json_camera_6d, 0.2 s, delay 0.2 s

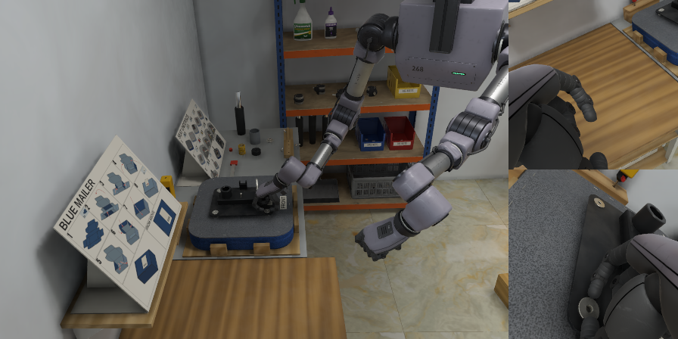R 48 160 1736, 7 85 52, -95 -10 30, 11, tips 16 27 108, 22 62 110, 5 45 64, -12 42 57, -28 39 52. L 321 205 1155, 20 64 75, 98 -9 -19, 20, tips 16 -22 108, 23 -71 110, 5 -43 74, -11 -40 66, -27 -38 60. Base. Camera 1143, -7 -85 -52
{"right": {"position": [0.048, 0.160, 1.736], "rotation": [-0.306, 0.517, -0.799, -0.949, -0.101, 0.298], "gripper": 0.011, "thumb": [0.016, 0.027, 0.108], "index": [0.022, 0.062, 0.110], "middle": [0.005, 0.045, 0.064], "ring": [-0.012, 0.042, 0.057], "little": [-0.028, 0.039, 0.052]}, "left": {"position": [0.321, 0.205, 1.155], "rotation": [0.054, -0.766, 0.640, 0.978, -0.088, -0.188], "gripper": 0.020, "thumb": [0.016, -0.022, 0.108], "index": [0.023, -0.071, 0.110], "middle": [0.005, -0.043, 0.074], "ring": [-0.011, -0.040, 0.066], "little": [-0.027, -0.038, 0.060]}, "base": [0.000, 0.000, 0.000]}

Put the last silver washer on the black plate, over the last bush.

{"right": {"position": [0.048, 0.160, 1.736], "rotation": [-0.306, 0.517, -0.799, -0.949, -0.101, 0.299], "gripper": 0.020, "thumb": [0.016, 0.022, 0.108], "index": [0.024, 0.071, 0.109], "middle": [0.005, 0.045, 0.071], "ring": [-0.012, 0.041, 0.062], "little": [-0.027, 0.038, 0.057]}, "left": {"position": [0.321, 0.205, 1.155], "rotation": [0.054, -0.766, 0.640, 0.978, -0.088, -0.188], "gripper": 0.020, "thumb": [0.016, -0.022, 0.108], "index": [0.023, -0.070, 0.109], "middle": [0.005, -0.043, 0.075], "ring": [-0.011, -0.040, 0.066], "little": [-0.027, -0.037, 0.059]}, "base": [0.000, 0.000, 0.000]}
